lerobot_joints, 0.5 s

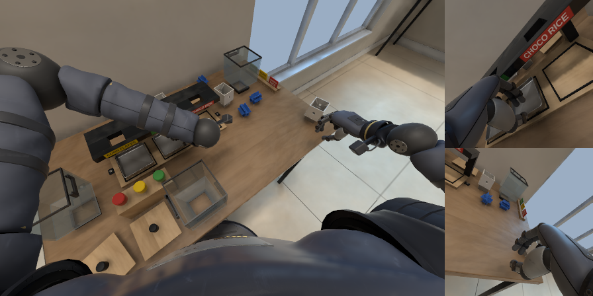R joints -57 60 47 130 61 -38 11, 400 -410 851, 25 4 -97, 95 16 26, 16, tips 15 31 124, 24 63 126, 7 62 125, -10 40 66, -22 39 59. L joints 96 9 -120 111 57 -102 134, 476 78 818, 9 25 -96, -85 -49 -20, 17, tips 15 -31 124, 24 -63 125, 6 -62 125, -10 -40 66, -22 -39 59. Torso joints 614. Base. Camera 118 -11 1310, 52 -8 -85, -16 -99 0
{"right_j1.pos": -57.3, "right_j2.pos": 60.4, "right_j3.pos": 47.1, "right_j4.pos": 129.9, "right_j5.pos": 61.2, "right_j6.pos": -38.4, "right_j7.pos": 10.5, "right_grip.pos": 17, "right_thumb_x.pos": 14.7, "right_thumb_y.pos": 31.3, "right_thumb_z.pos": 124.2, "right_index_x.pos": 23.8, "right_index_y.pos": 62.6, "right_index_z.pos": 125.5, "right_middle_x.pos": 6.6, "right_middle_y.pos": 62.4, "right_middle_z.pos": 125.4, "right_ring_x.pos": -10.3, "right_ring_y.pos": 39.6, "right_ring_z.pos": 66.1, "right_little_x.pos": -21.7, "right_little_y.pos": 39.2, "right_little_z.pos": 59.3, "left_j1.pos": 96.1, "left_j2.pos": 8.9, "left_j3.pos": -119.9, "left_j4.pos": 111.0, "left_j5.pos": 56.6, "left_j6.pos": -102.2, "left_j7.pos": 133.7, "left_grip.pos": 18, "left_thumb_x.pos": 15.1, "left_thumb_y.pos": -30.7, "left_thumb_z.pos": 123.8, "left_index_x.pos": 23.8, "left_index_y.pos": -62.9, "left_index_z.pos": 125.0, "left_middle_x.pos": 6.0, "left_middle_y.pos": -62.5, "left_middle_z.pos": 124.9, "left_ring_x.pos": -9.5, "left_ring_y.pos": -39.9, "left_ring_z.pos": 65.9, "left_little_x.pos": -21.5, "left_little_y.pos": -38.7, "left_little_z.pos": 59.5, "t1.pos": 614.0, "forward.pos": 0.0, "left.pos": 0.0, "turn_left.pos": 0.0}

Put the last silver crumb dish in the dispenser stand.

{"right_j1.pos": -57.4, "right_j2.pos": 60.3, "right_j3.pos": 47.2, "right_j4.pos": 130.0, "right_j5.pos": 61.2, "right_j6.pos": -38.3, "right_j7.pos": 10.5, "right_grip.pos": 17, "right_thumb_x.pos": 14.7, "right_thumb_y.pos": 31.4, "right_thumb_z.pos": 124.2, "right_index_x.pos": 23.6, "right_index_y.pos": 62.8, "right_index_z.pos": 125.5, "right_middle_x.pos": 6.7, "right_middle_y.pos": 62.2, "right_middle_z.pos": 125.4, "right_ring_x.pos": -10.4, "right_ring_y.pos": 39.7, "right_ring_z.pos": 66.3, "right_little_x.pos": -21.6, "right_little_y.pos": 39.9, "right_little_z.pos": 58.9, "left_j1.pos": 106.7, "left_j2.pos": 15.3, "left_j3.pos": -114.7, "left_j4.pos": 118.0, "left_j5.pos": 61.4, "left_j6.pos": -101.5, "left_j7.pos": 126.0, "left_grip.pos": 22, "left_thumb_x.pos": 15.1, "left_thumb_y.pos": -28.9, "left_thumb_z.pos": 123.8, "left_index_x.pos": 23.8, "left_index_y.pos": -64.6, "left_index_z.pos": 125.0, "left_middle_x.pos": 6.9, "left_middle_y.pos": -65.8, "left_middle_z.pos": 125.3, "left_ring_x.pos": -9.6, "left_ring_y.pos": -40.0, "left_ring_z.pos": 65.4, "left_little_x.pos": -21.2, "left_little_y.pos": -38.7, "left_little_z.pos": 59.2, "t1.pos": 614.3, "forward.pos": 0.0, "left.pos": 0.0, "turn_left.pos": 0.0}
